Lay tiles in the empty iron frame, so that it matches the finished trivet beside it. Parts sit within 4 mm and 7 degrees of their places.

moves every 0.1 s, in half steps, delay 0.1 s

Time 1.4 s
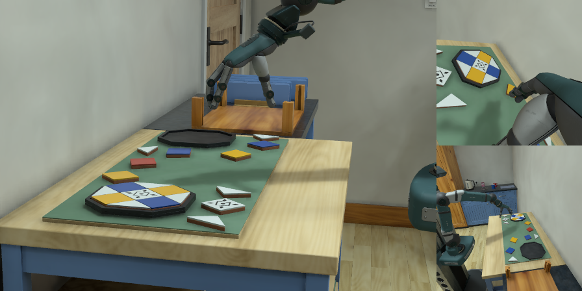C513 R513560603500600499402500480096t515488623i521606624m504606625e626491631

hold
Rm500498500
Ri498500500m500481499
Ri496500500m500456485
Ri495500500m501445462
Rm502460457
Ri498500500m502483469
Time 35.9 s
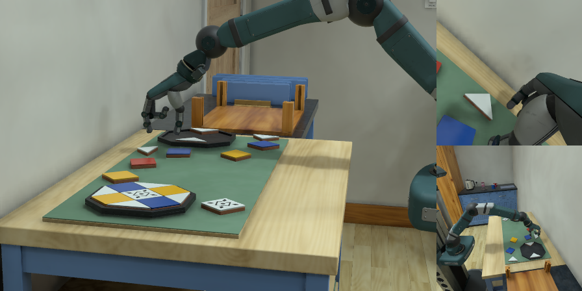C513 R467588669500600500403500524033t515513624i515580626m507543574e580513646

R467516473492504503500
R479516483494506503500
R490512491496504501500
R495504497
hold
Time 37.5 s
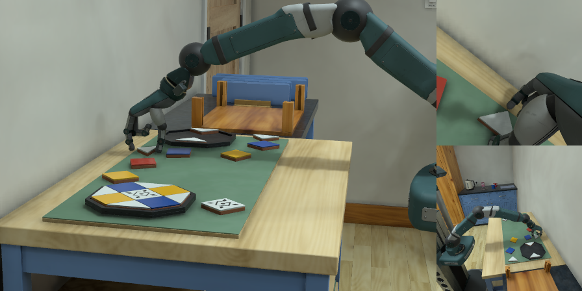C513 R459597664499600494404500527032t515515625i515579626m507543574e572521646

Rt501504499i501496499m500500498
R500500500502498500500t501504499i501496499m500500497
R500500498508488499500m500500497
R499498496516478497500t500504500m500500497
R499498496520472497500
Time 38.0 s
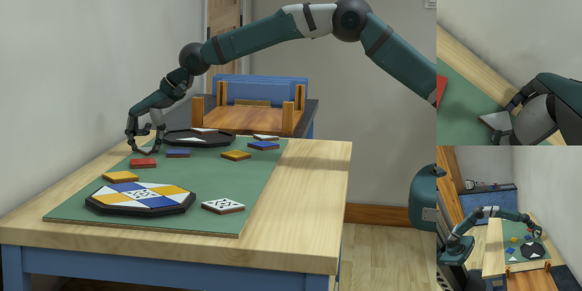C513 R459597664499600497403500524021t515521624i516572625m507543571e572521646

R501500496522470496500m500500498
R501500496522470498500
R501500496522470500500
R501500496522472500500
R501502496518474501500
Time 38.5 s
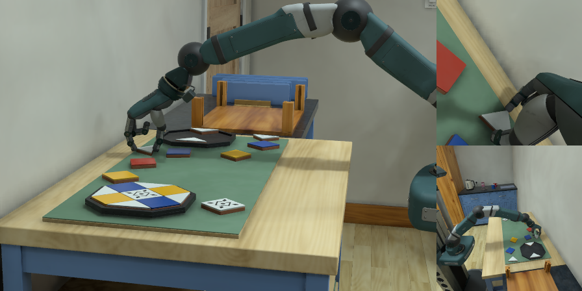C513 R459597663499599515400500498021t515522624i515572625m507543568e572520644

R500500498506492501500
R500500502492510499500
hold
R500500500496506499500
hold
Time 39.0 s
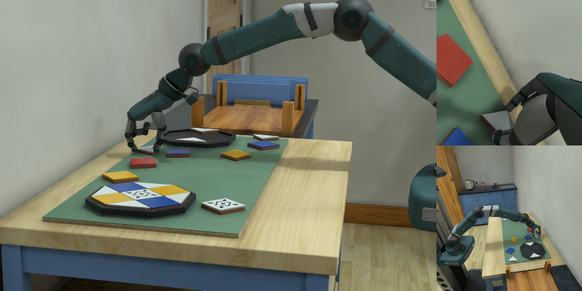C513 R460597663499598519400500493021t515522624i516572625m507543568e573520644

hold
Ri500495499
R500498502t500504499m500500499
R500492502t500505499
R500484500m500501498
